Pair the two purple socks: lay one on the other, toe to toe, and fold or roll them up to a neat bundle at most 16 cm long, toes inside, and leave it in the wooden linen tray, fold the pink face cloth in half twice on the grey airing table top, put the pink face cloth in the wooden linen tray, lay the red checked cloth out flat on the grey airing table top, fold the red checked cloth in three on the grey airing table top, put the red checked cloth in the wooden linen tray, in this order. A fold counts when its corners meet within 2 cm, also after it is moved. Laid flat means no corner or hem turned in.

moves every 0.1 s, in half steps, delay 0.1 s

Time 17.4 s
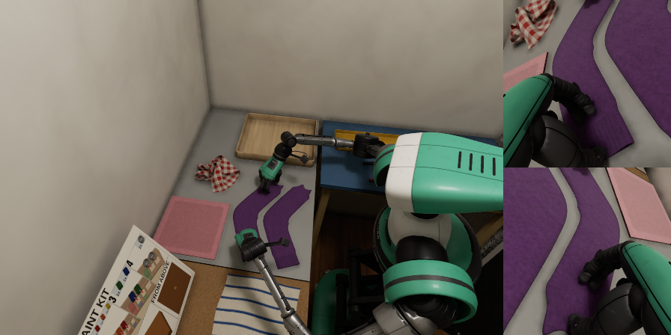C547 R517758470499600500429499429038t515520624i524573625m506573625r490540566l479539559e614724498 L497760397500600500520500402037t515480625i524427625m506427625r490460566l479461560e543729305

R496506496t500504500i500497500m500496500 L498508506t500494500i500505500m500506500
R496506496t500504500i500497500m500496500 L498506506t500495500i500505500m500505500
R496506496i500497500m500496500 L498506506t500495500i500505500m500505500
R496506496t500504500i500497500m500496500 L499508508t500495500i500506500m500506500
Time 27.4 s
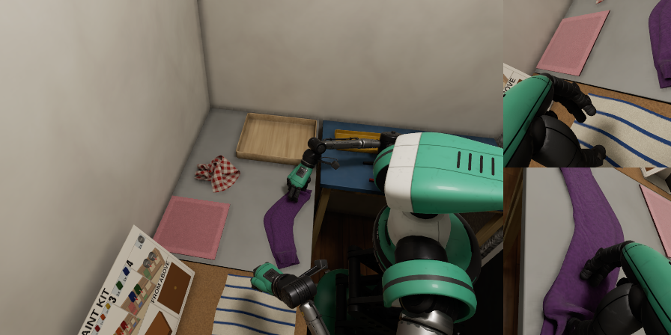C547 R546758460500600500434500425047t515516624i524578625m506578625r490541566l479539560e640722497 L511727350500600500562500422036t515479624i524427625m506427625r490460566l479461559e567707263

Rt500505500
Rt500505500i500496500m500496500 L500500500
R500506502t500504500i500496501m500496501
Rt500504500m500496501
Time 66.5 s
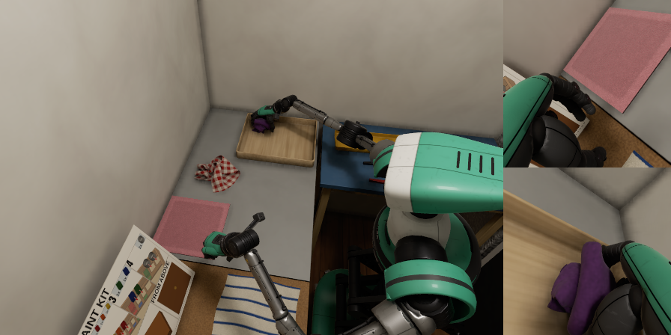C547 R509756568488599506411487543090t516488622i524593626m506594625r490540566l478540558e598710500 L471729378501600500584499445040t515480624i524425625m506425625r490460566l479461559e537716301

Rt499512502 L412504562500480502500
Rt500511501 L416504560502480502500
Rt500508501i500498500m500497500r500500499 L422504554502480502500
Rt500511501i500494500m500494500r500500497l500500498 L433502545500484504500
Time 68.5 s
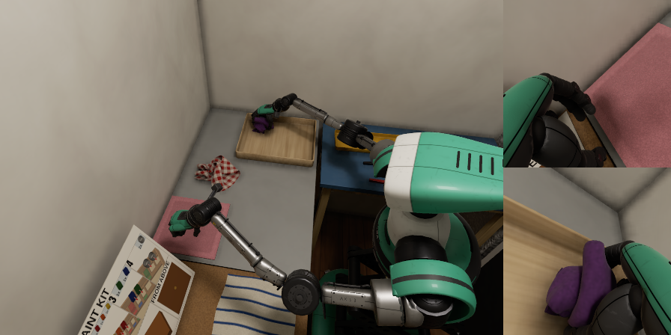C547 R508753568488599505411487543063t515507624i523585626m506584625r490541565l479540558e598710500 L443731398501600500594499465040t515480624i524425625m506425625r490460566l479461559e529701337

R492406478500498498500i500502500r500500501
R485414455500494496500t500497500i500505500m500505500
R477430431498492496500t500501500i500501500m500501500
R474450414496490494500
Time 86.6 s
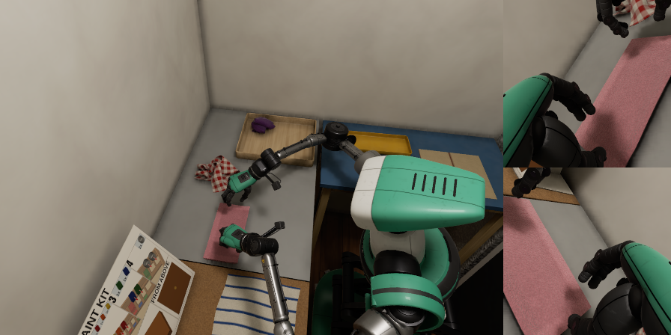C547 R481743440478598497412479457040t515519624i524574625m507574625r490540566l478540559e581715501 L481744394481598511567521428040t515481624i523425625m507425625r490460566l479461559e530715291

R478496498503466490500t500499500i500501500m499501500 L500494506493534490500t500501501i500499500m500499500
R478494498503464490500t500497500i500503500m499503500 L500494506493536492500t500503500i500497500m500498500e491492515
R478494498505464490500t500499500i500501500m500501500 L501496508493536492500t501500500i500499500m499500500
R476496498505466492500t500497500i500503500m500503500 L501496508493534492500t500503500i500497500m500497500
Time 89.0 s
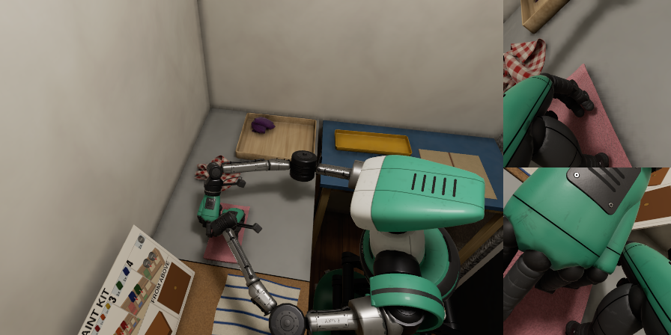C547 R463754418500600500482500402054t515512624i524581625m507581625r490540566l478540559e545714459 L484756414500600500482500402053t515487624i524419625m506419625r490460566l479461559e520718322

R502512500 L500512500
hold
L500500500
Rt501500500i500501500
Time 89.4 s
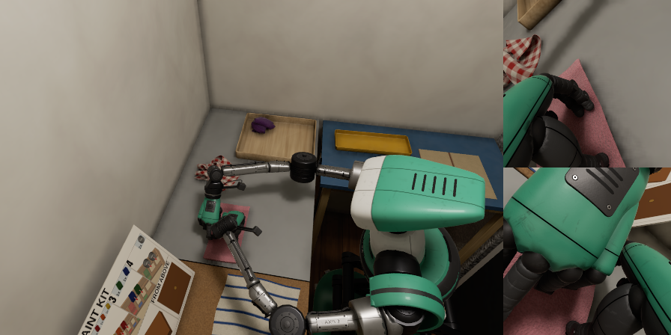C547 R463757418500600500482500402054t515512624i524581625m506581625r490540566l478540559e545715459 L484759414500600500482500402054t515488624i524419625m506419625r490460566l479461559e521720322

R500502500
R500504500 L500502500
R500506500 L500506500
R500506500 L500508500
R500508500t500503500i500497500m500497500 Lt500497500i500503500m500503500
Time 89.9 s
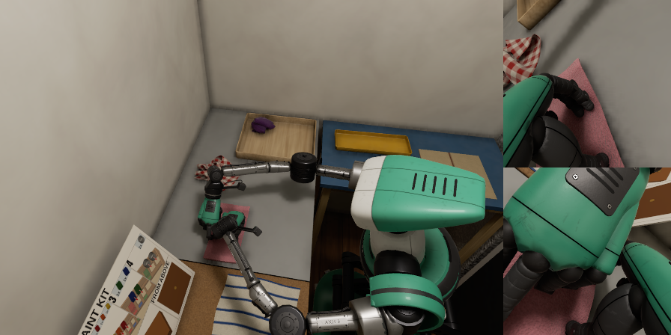C547 R463757418500600500482500402054t515512624i524581625m506581625r490540566l478540559e545716459 L484760414500600500482500402054t515488624i524419625m506419625r490460566l479461559e521720322

Rt500505500i500495500m500495500 L500508500500500498500t500495500i500505500m500505500
R500508500
R500510500t500505500i500495500m500495500 Lt500495500i500505500m500505500
Rt500504500i500496500m500495500 L498510498t500495500i500505500m500504500
Rt500504500i500496500 Li500505500m500504500
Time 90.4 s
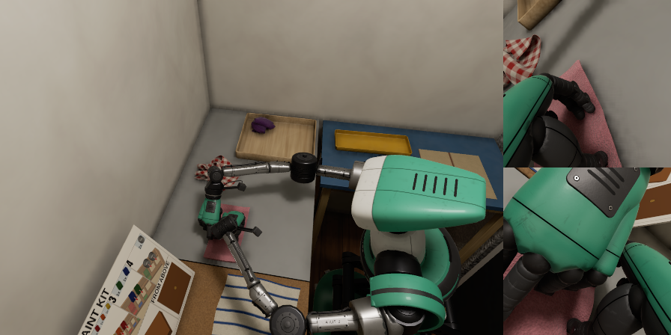C547 R463757418500600500482500402046t515515624i524577625m506577625r490540566l478540559e545716459 L484760414500600500482500402046t515485624i524424625m506423625r490460566l479461559e521720322

Rt501504500i500496500m500496500 Lt500495500i500505500m500504500
R498512502t501504500i500496500m500496500 L500510500i500505500m500504500
Rt501504500i500496500m500496500 L500512500t501495500i500505500m500504501
Rt500505500i500496500m500496500 Lt501494500i500505500m500504501
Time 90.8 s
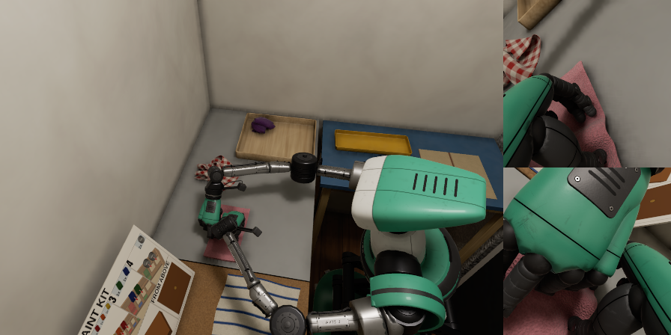C547 R463757418500600500482500402039t515518624i524573625m506572625r490540566l478540559e545716458 L484760414500600500482500402039t514483625i524429625m506428625r490460566l479461559e521720322

Ri500496500m500496500 Li500505500m500504501
Rt500505500i500496500m500496500 Lt501494500i500505500m500505500
Rt500505500i500496500m500496500 L498510498t501494500i500505500m500505500
Rt500505500i500496500m500496500 Lt500494500i500505500m500505500
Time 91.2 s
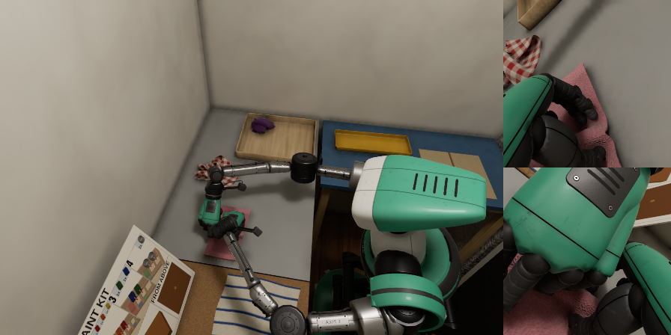C547 R463757418500600500482500402032t515521624i524569625m507567625r490540566l478540559e545716458 L484760414500600500482500402030t515479625i524434625m506433625r490460566l479461559e521720322

Rt500505500i500496501m500496501 L498512500t500493500i500505500m500505500
Rt500505500m500496501 Lt500493500i500505500m500505500
Rt500506500i500495500m500496500 Lt501492499i500506500m500505500
Rt500506500i500493500m500495500 L498512498t501492499i500506500m500505500
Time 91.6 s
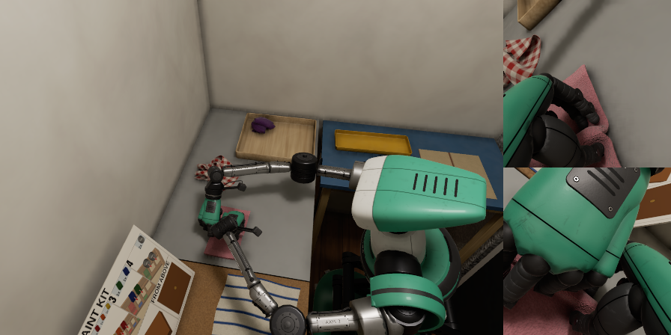C547 R463757418500600500482500402024t515524625i524565626m507563625r490540566l478540559e545716458 L484760414500600500482500402020t514475625i524440626m506438625r490460566l479461559e521720322

Rt500506500m500495500 Lt501496499i500507499m500505500
Rt500507500i500494500m500495500 Li500508499m500506499
R498512504t500508499i500492499m500494499 Li499507499m500506499
Rt500503499i500492499m500494500 Li499507499m500506500
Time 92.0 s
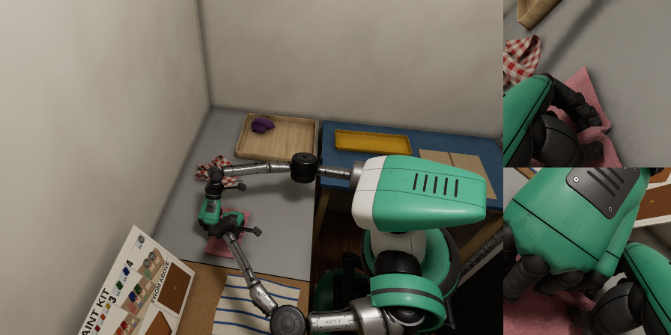C547 R463757418500600500482500402016t515528625i524560626m507559626r490540566l478540559e545716458 L484760414500600500482500402014t514473625i525445626m507442626r490460566l479461559e521720322

R498512502i500497499m500494500 Li499502499m500506500
Ri499499499m499494500 Lt502489498i498506498m499504498
Rm499493499 Lt503475493i496512495m499510494r500499498l500499498
Rt500505499i499498499m499498499 Lt505463486i495517492m498515491r500500497l501500497
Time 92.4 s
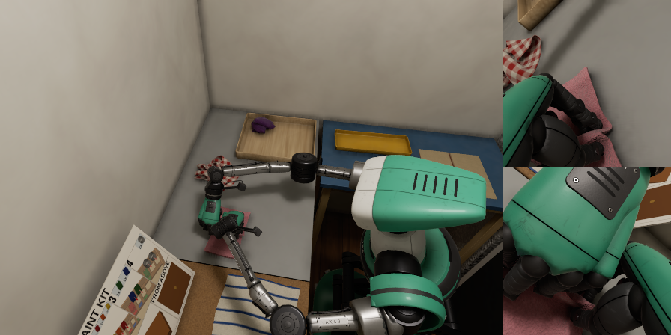C547 R463757418500600500482500402012t515528625i524556626m507553626r490540566l478540559e545716458 L484759414500600501482501402011t513474625i524449626m507446626r490460566l479461559e521720322

Rt501517496i499492498m499493496r500500499l501500499 Lt506462484i495517492r500500497l501499497
Rt503529490i497487495m499488493r500500497l501500497 Lm498513493r500500497l501499497
R498512504t504536484i496483492m499484490 Lt507464485i494517492r500500497
Rt504535484i496483492m498484490r500500497 Lr500500497l500500498
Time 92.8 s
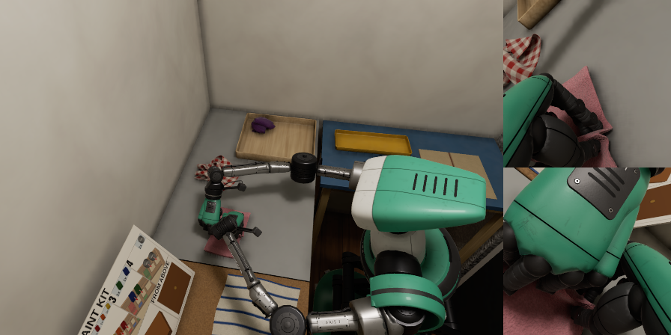C547 R463757418500600500482500402007t515530625i524554625m506551625r490540565l479540558e545716458 L484760414500600500482500402004t512469624i524451625m508449624r490460562l479460556e521720322

Rt504534485r500500497l500500498 Lt508463485m499514493r500500497l500500498
Rl500500498 Lt508462484l500500498
Rm498484491r500500497l500501498 Li493516492m500515492r500499497l500499498
R496506502i502482493r500500497l500501498 L500506500l500499498
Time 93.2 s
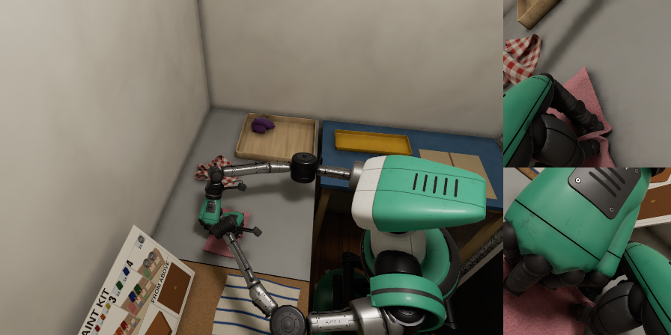C547 R463757418500600500482500402005t514532624i518554625m506551625r490540561l479540555e545716459 L484760414500600500482500402003t511469624i525453625m507450624r490460559l479460553e521720322

R496486506498500500500l500501498 L500484502498500500500
R499460508496500500500t505534485m498483490r500501497l500501498 L500458506496500500500t508462484r500499499l500499499
R499434508492500501500i503482492l500501498 L503434508492502501500m500515491
R500420504490502503500t505535484 L506420504490502501500r499499499
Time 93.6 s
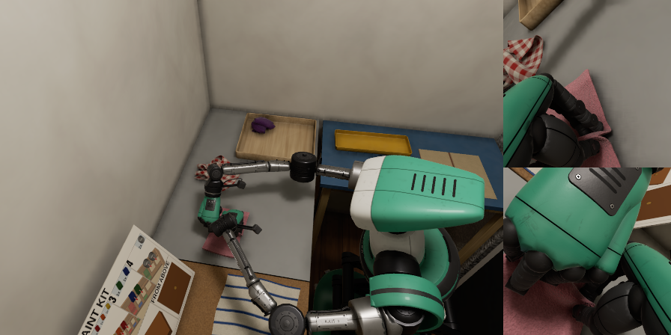C547 R463754419500600499482499402004t514532624i517552625m506550625r490540558l478541553e545715459 L484756415500600499482499402003t511469624i524453625m505450624r490459557l478459551e520718323

R502420498486502503500m498483490r499501499 L504418498486500503500r499499499
R499424490482500503500 L501422490480500503500
R495432480476500504500r500502499 L497430480476500504500r500499500e504438526
R492440470474500506500 L496440470474500504500t508461483
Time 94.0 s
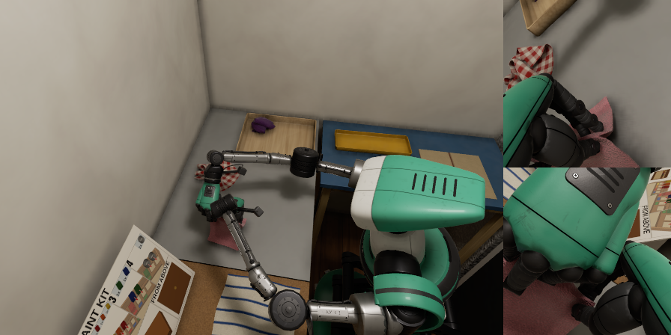C547 R463737418498599488482488402004t516532624i520553626m507550626r490542556l478542551e545709459 L484739414498599488482488402003t511470625i524453625m505450624r490458556l478458551e520708329

R491460453474500506500 L493460454474500506500
R490480441476500504500t504535484i499481491 L490478441476500506500
R490494443480500503500 L488492441480500503500
R490500451484500503500m497482489 L491498453484500501500
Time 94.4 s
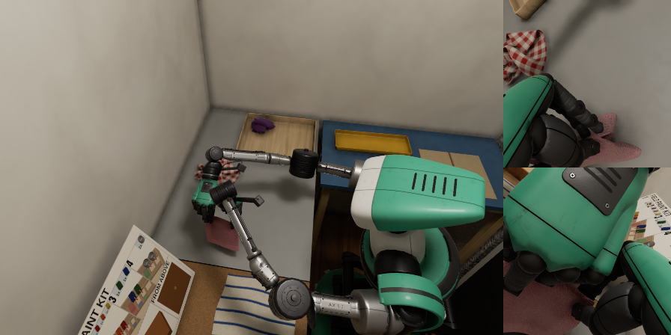C547 R461727408494595470482470406004t516533624i521553626m507550626r490543556l478542551e544709456 L482729404494595470483470406003t511470625i524453625m505450624r490457556l478458551e521699330

R494502472i495481492 L496500472m499515492
R499500492m497483490
Rt501536484 L502500500498500500500
Ri494481491m497483490
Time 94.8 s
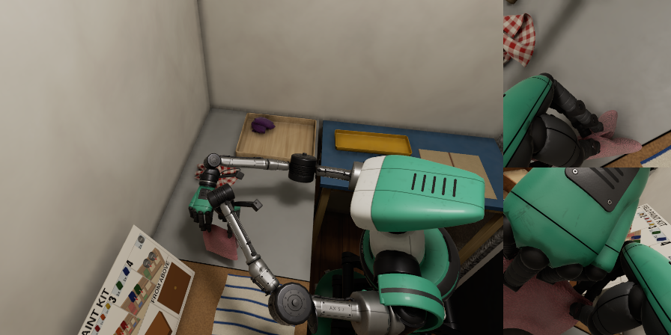C547 R460727401493593464483463409004t518532624i525553626m507549625r490543556l478542551e543710453 L480729397494593464483463409003t511470625i524453625m506451624r490457556l478458551e521698327

hold
Rt501537483m497482489 L500500500
hold
hold
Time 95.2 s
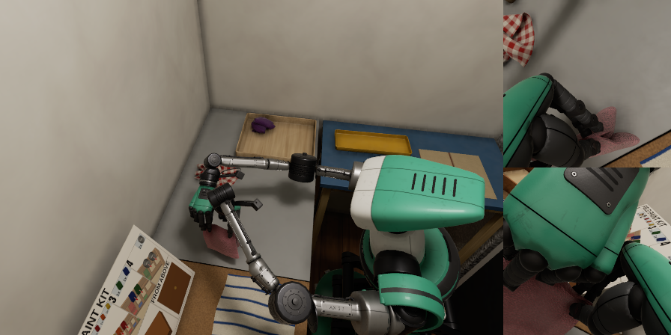C547 R460727401493593464483463409003t518532625i525552626m507549626r490543556l478542551e543710453 L481729397494593463483463409003t511470625i524453625m507451624r490457556l478458551e521698328

hold
hold
hold
hold
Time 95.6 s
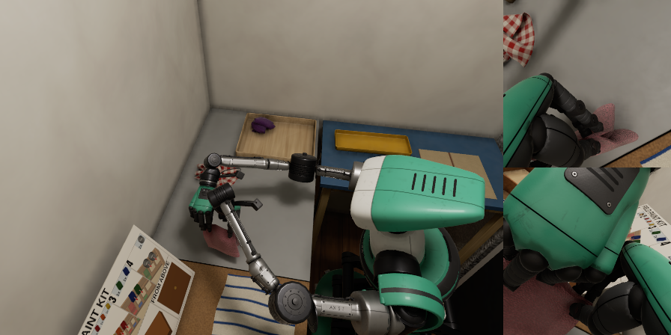C547 R460727401493593464483463409003t518532625i525552626m506549626r490543556l478542551e543710453 L481729397494593463483463409003t511470625i524453625m507451624r490457556l478458551e521698328

hold
hold
hold
hold
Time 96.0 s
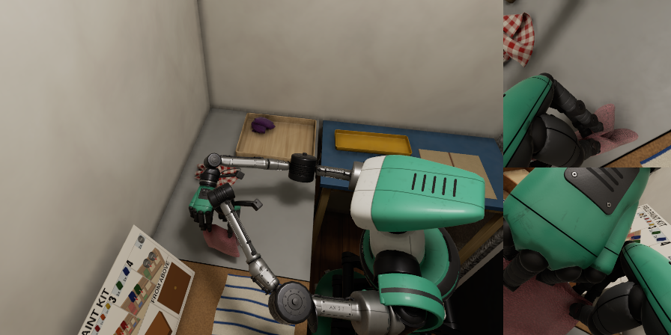C547 R460727401493593464483463409003t518532625i525552626m506549626r490543556l478542551e543710453 L481729397494593463483463409003t511470625i524453625m507451624r490457556l478458551e521698328

hold
hold
hold
hold
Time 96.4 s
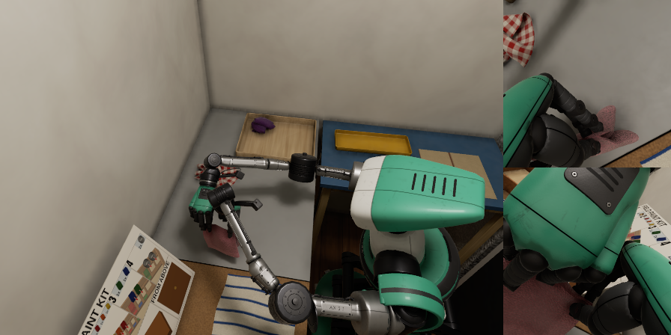C547 R460727401493593464483463409003t518532625i525552626m506549626r490543556l478542551e543710453 L481729397494593463483463409003t511470625i524453625m507451624r490457556l478458551e521698328

hold
hold
hold
hold
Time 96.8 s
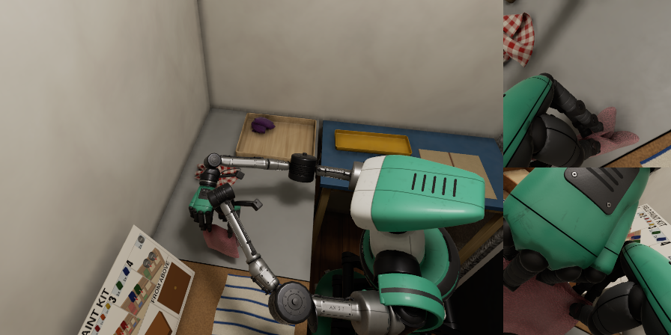C547 R460727401493593464483463409003t518532625i525552626m506549626r490543556l478542551e543710453 L481729397494593463483463409003t511470625i524453625m507451624r490457556l478458551e521698328

hold
hold
hold
hold
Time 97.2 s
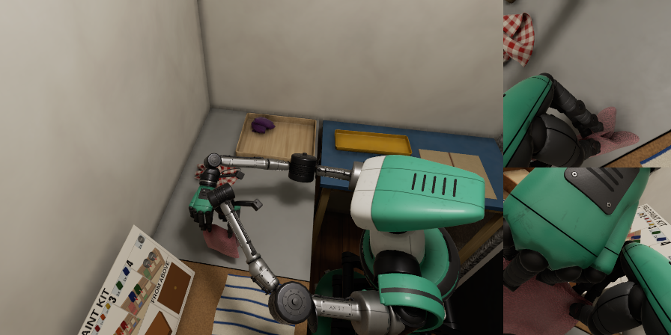C547 R460727401493593464483463409003t518532625i525552626m506549626r490543556l478542551e543710453 L481729397494593463483463409003t511470625i524453625m507451624r490457556l478458551e521698328

hold
hold
hold
hold
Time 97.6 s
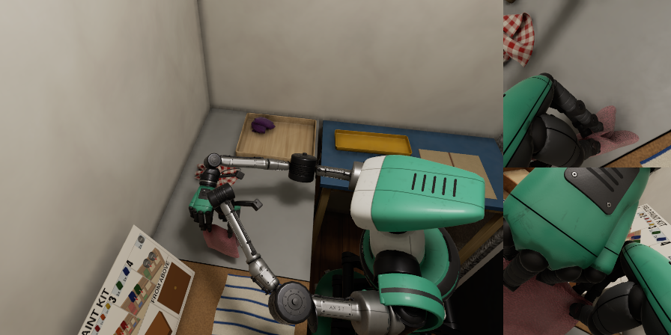C547 R460727401493593464483463409003t518532625i525552626m506549626r490543556l478542551e543710453 L481729397494593463483463409003t511470625i524453625m507451624r490457556l478458551e521698328

R502526498496500502500e505518518 L500526500496500502500
R504550500490500503500 L502550502492500505500
R507560516486500503500 L503558518488500505500e497512516
R508548533484500503500 L507548536484500503500
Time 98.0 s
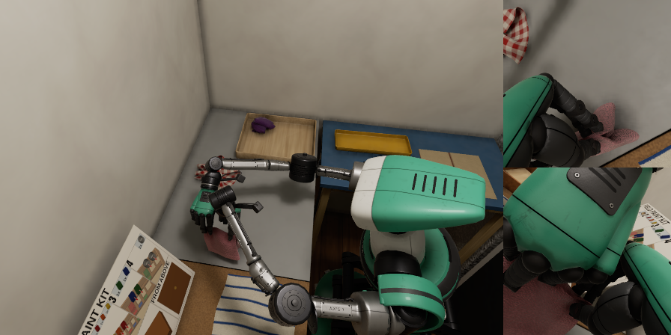C547 R460732400492592461483460410003t518532625i525552626m506549626r490543556l478542551e544714456 L481734397492592461483460410003t511470625i524453625m507451624r490457556l478458551e520700327

R512534553488500503500 L512532553488500503500
R515520563 L514520561
R515518563 L513518563
R512520561502500498500 L512522561502500500500
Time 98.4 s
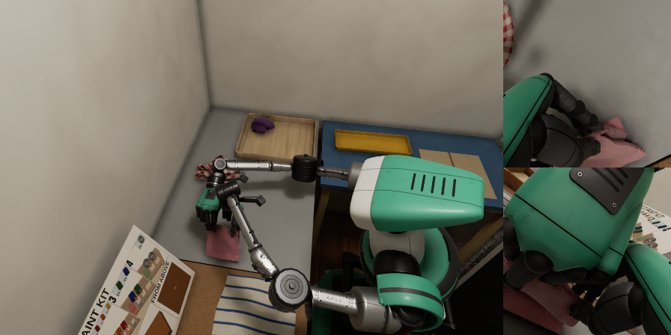C547 R462740411490588454484453413003t518532625i525552626m506549626r490543556l478542551e548723465 L483742407491588454484453413003t511470625i524453625m507452624r490457556l478458551e521701338

R512526561504500498500 L512526561504500500500
R512530559e514504525 L510528559504500500500
R512530557502498500500 L510530559
R512530559 L512530559502500502500
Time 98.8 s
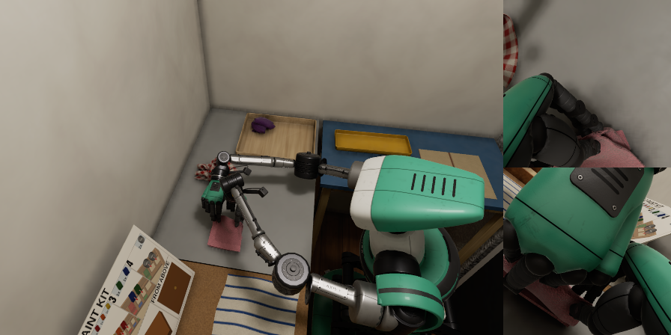C547 R465746424491589455483454413003t518532625i525552626m506549626r490543556l478542551e552725470 L485748420492589455484455412003t511470625i524453625m507452624r490457556l478458551e524703350

R512530559 L512530559500500502500
R512528555498500500500 L510528555
R509524547 L509524547496500502500
R507518536498500500500 L509518535
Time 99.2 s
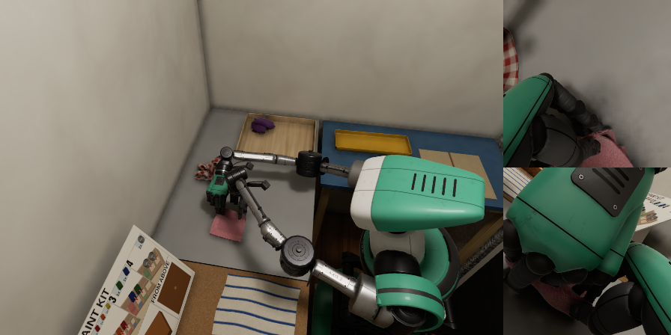C547 R467752436491589455484454413003t518532625i525552626m506549626r490543556l478542551e554726473 L487754433492589455484455412003t511470625i524453625m507452624r490457556l478458551e531706365

R505508518 L505508520
R502504504
hold
hold
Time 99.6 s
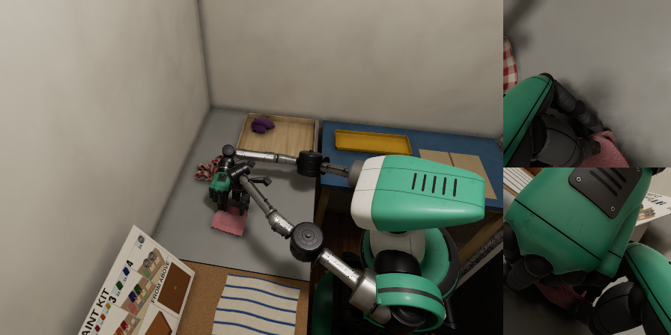C547 R468755441491588454484453413003t518532625i525552626m506548626r490543556l478542551e554727474 L488757438491588454485453413003t511470625i524453625m507452624r490457556l478458551e537706374

R497476486 L497474486
R494450474 L494448474
R493434464 L493434462500502500500
R493430458e492472497 L495434458500502498500e477466458
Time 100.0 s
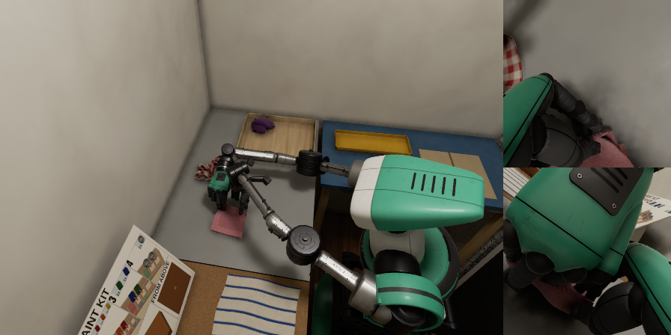C547 R467750439491588454484453413003t518532625i525552626m506548626r490543556l478542551e554725474 L487752435491588454485453413003t511470625i524453625m507452624r490457556l478458551e534704370

R490434449498500500500e489472491 L492434448e474462448
R488438439 L490438439e473460434
R487442429 L487442429e475466430
R487444423 L487444423e479472429
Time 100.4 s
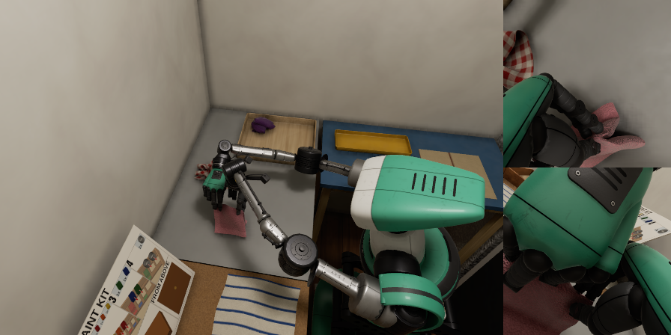C547 R465736428491588454484453413003t518532625i525552626m506548626r490543556l478542551e551720471 L486738424490588454484453413003t511470625i524453625m507452624r490457556l478458551e528696357

R486454419 L486454419
R484466415 L486466413
R482478411 L484478411
R484488417 L484490417
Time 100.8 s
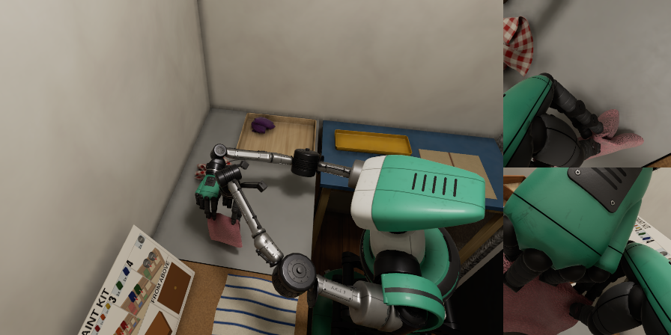C547 R462726410491588454484453413003t518532625i525552626m506548626r490543556l478542551e547715463 L482728407491589455484454413003t511470625i524453625m507452624r490457556l478458551e523692341

R493510458 L493512456
R502526506 L502528504e496508500
R507530544 L507530544e502506528
R510524557 L510522559e503502548
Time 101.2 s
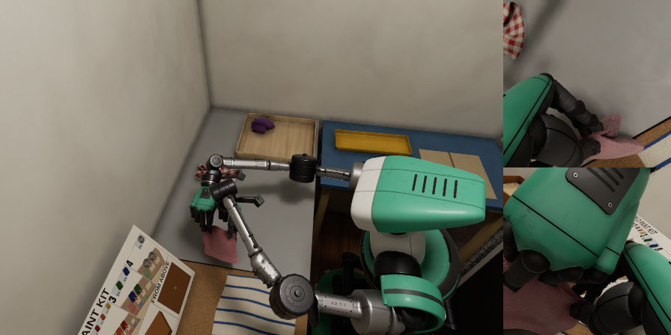C547 R460728401491588454484453413003t518532625i525552626m506548626r490543556l478542551e545715458 L481730397491589455484454413003t511470625i524453625m507452624r490457556l478458551e522694331

R512518559 L512518561
R514516557 L512514557
R512514553e514504531 L512516553
R509516547 L511516547
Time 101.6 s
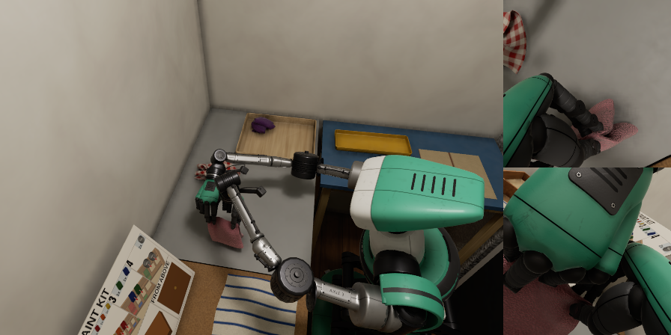C547 R462732413491588454484453413003t518532625i525552626m506548626r490543556l478542551e548719465 L483734410491588454484453413003t511470625i524453625m507452624r490457556l478458551e523695342

R506510530 L506510528
hold
hold
hold
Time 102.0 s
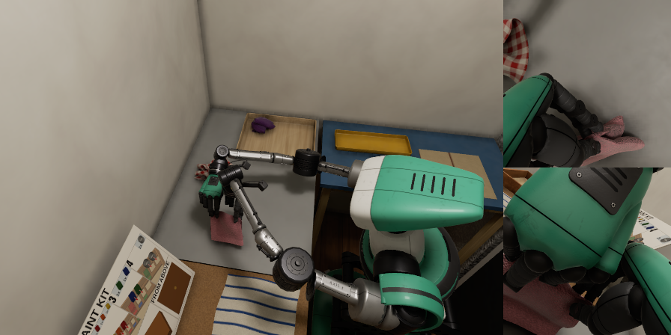C547 R464735420491588453484453413003t518532625i525552626m506548626r490543556l478542551e550720469 L484736416491588454484453413003t511470625i524453625m507452624r490457556l478458551e524696349

hold
L502500502
R499490492 L499490492498500500500
R496474476 L498476476
